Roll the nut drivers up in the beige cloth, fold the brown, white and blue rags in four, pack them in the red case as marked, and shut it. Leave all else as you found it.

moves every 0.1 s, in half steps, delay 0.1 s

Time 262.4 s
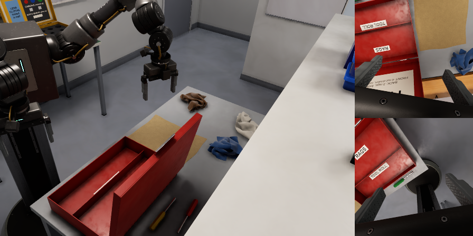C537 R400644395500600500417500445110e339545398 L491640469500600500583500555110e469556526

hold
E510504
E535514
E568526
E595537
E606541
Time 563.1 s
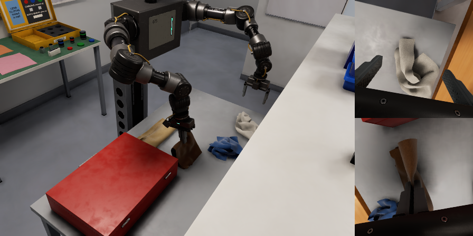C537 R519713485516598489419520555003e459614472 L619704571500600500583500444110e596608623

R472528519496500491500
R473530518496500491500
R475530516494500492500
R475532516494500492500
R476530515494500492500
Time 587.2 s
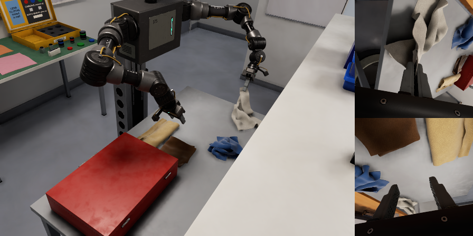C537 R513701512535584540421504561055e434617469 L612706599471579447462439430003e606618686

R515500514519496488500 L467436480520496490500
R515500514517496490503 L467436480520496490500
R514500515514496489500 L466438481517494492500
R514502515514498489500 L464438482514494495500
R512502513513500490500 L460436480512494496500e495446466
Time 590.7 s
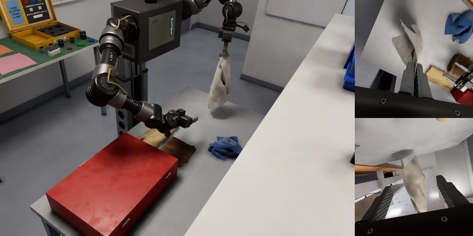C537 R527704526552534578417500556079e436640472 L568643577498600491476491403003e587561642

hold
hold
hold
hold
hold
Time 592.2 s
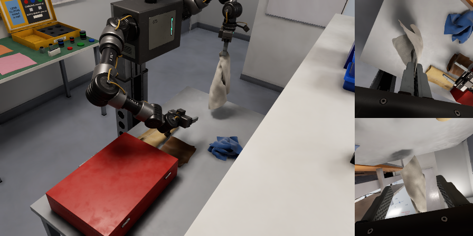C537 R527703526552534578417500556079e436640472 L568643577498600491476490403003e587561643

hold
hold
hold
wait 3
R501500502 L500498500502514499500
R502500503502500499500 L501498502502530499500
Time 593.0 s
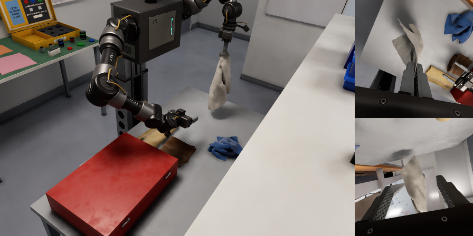C537 R527703526552534578417500556079e436640472 L568643577498600491475491404003e587561643

R502500503503500498500 L502498503500538497500
R502500503505500496500 L502500503500538497500
R504498505 L501500504500538497500
R505498506503500498500 L501498504500538497500
R505500506503500498500 L502498506500538497500e492490503
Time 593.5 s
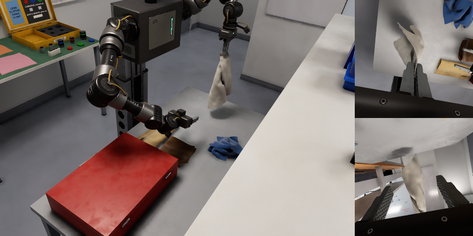C537 R528703527553531579417500556079e436642472 L568643578497600492445492417003e586561643

R505500506506500498500 L504498505500538497500
R505500506 L504498505500538497500
R506500505503500498500 L504498505500538497500
R508500507502500496500 L504498505500538497500
R508500507503500498500 L504498505500538497500
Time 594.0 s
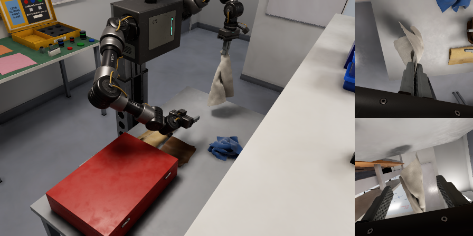C537 R530704528554527580417500556079e437644473 L569642579497600494420494440003e585559643

R506500508503500498500 L504498505502538499500
R506500508503500498500 L504498505502538499500
R506500508505500496500 L504498505500538497500
R507500510 L502498506500538497500e492488503
R507500510503500498500 L502498506500538497500
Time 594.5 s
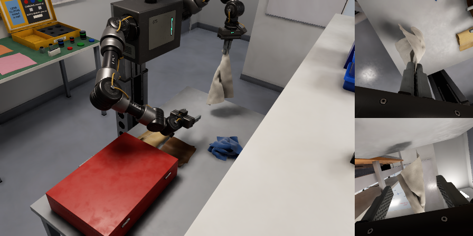C537 R531704530554523581417500556079e439646474 L570642580497600495405496470003e584558644

R508500507503500498500 L502498506500538497500
R508500507503500498500 L504500505500538497500
R509500508503500498500 L504498505500536500500
R508498511503500498500 L504498505500536500500
R510498513503500498500 L504498505500536497500
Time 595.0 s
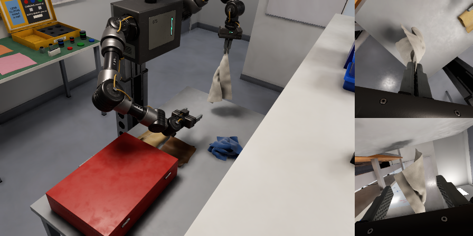C537 R533704532554520582417500555079e440648475 L571642582497600497400497502003e583556644

R510500513504500499500 L502498506500536497500
R511502512504502499500 L501498504502538499500
R512500513503502498500 L502498506502538499500
R514500515503500498500 L504500505500536500500e492490503
R514500515503500498500 L504500505499536498500
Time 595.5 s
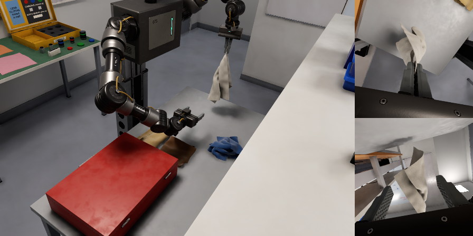C537 R536704535555517582417500556079e442651476 L571641583498600498405499531003e582555645

R512500513503500498500 L504498505500536497500
R512500513503500498500 L504498505500538497500
R512500513503500498500 L504498505502536499500
R512500513503500498500 L504498505500536500500
R511500512503500498500 L502498503500536500500
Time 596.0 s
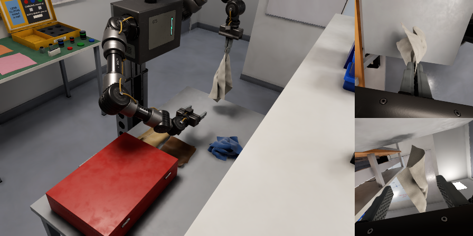C537 R540704539555513582417500556079e446654478 L573641584499600499422500562003e580553646

R511498512503500498500 L501498504502538499500
R508498511503500498500 L501498504500538497500
R507500510503500498500e512504503 L502498503500536497500
R506500508503500498500 L502500503502536499500
R508498507503500498500 L502500503502536499500
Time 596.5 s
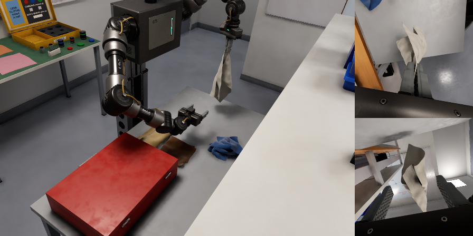C537 R542704542555509583417500556079e448656479 L573641585500600499446501584003e579551646

R506498505503500498500 L501500502500534500500
L500500500500522500500
L498500501500510500500
hold
L500498500
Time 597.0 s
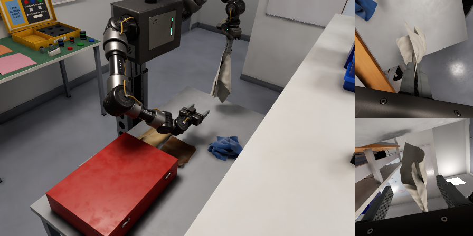C537 R543703543555507583417500556079e449657480 L573641585500600500464500593003e579551646

hold
hold
hold
hold
hold
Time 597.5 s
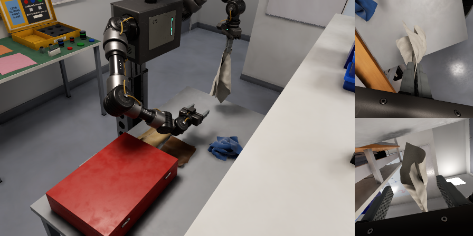C537 R543703542555507583417500556079e449657480 L573641585500600500464500593003e579551646

hold
hold
hold
hold
hold
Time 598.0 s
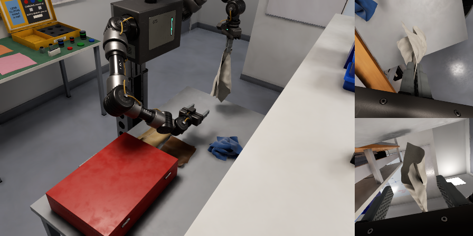C537 R543703542555507583417500556079e449657480 L573641585500600500464500593003e579551646

hold
hold
hold
hold
hold
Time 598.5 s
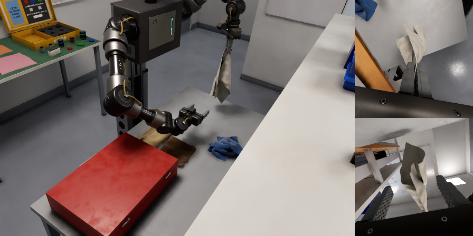C537 R543703542555507583417500556079e449657480 L573641585500600500464500593003e579551646

hold
hold
hold
hold
hold
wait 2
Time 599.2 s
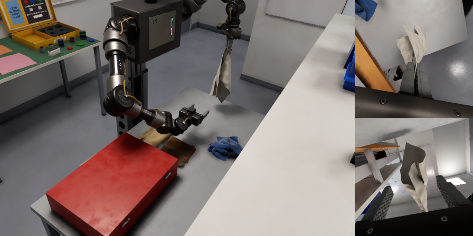C537 R543703542555507583417500556079e449657480 L573641585500600500464500593003e579551646

hold
hold
hold
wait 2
R510498513497498502493
R522496526494496505485
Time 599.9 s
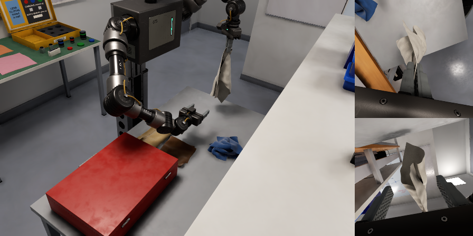C537 R543703542555507583417500556079e449657480 L573641585500600500464500593003e579551646

R536490538489494506500
R542488543489494506478
R547486550489494506500
R548486551490496507474
R546486548490496507500
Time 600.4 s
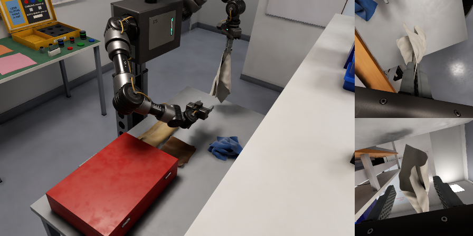C537 R552701552551516585414500552061e460655481 L573641585500600500464500593003e579551646

R541488544489494506492
R534490535489494506500
R525494526489496506500
R512498513492498503500
hold
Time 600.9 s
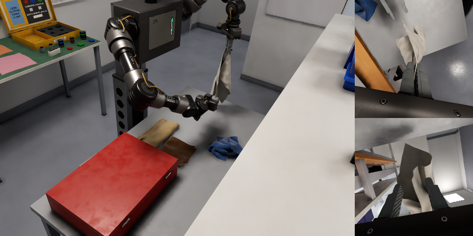C537 R561699562546526585412500548042e473650484 L573641585500600500464500593003e579551646

R499500498
hold
hold
hold
hold
hold
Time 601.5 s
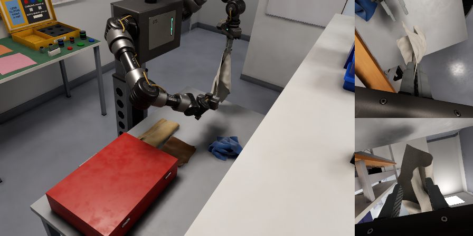C537 R562699562546527585412500547042e474650484 L573641585500600500464500593003e579551646

hold
hold
hold
hold
hold
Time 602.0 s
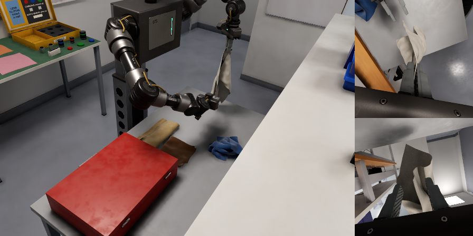C537 R562699562546527585412500547042e474650484 L573641585500600500464500593003e579551646

hold
hold
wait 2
R501500502500500500497
R504500509
R510502517
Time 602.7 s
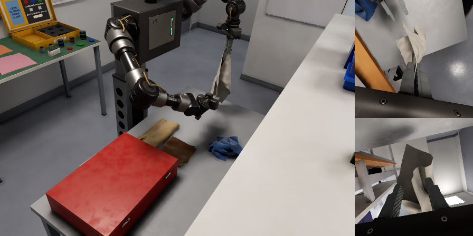C537 R562699563546527585412500547042e474650484 L573641585500600500464500593003e579551646

R515502524500498500494
R516502525501498502493
R514502522
R509502516
R504500509
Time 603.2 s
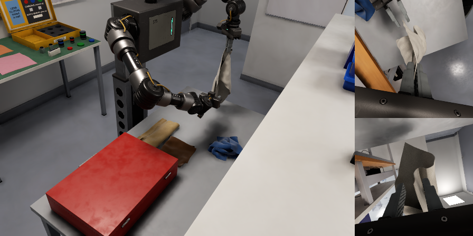C537 R566699568545527585412499547032e479651487 L573641585500600500464500593003e579551646

hold
hold
R500500500500500500492
hold
hold
hold
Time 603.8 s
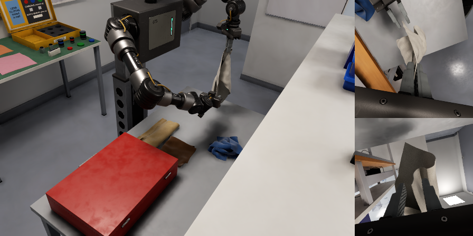C537 R566699569545527585412499547024e480652488 L573641585500600500464500593003e579551646

R500500500500500500492
hold
R498500501500500500493
hold
hold
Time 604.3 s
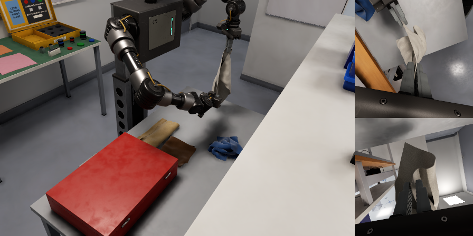C537 R566699569545527585412499547007e480652488 L573641585500600500464500593003e579551646

hold
R500500500500500500495
hold
hold
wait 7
R493492490488502504500 L506506508494490505500
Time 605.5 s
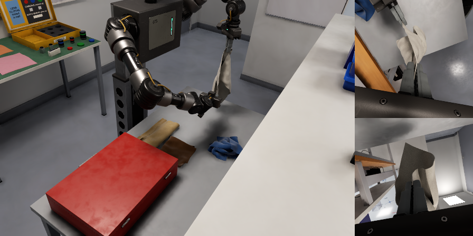C537 R566700569545527585412499547002e480652488 L573641585500600500464500593003e579551646

R484484479477506510500 L511512514490482510500
R480474473472506513500 L516518525487476512500e539526558
R476470471472506513500 L520522530485476514500e538530564
R476464468472506513500 L523526530485476514500
R476460468472506513500 L522528529487476512500
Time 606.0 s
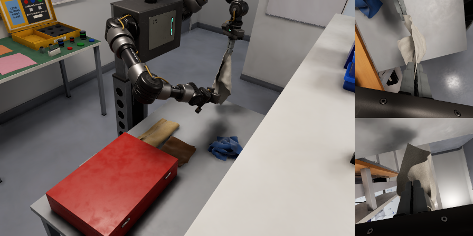C537 R563696564545542578413501550002e478640482 L576644588494600492452504588003e586556657

R479458468472506513500 L522530526487476512500
R482460476475506514500 L520530523485476514500
R487460482476504515500 L517530522485480516500
R489460486478502514500 L516528521485484516500
R492458486479500516500e523416510 L515528516484486519500
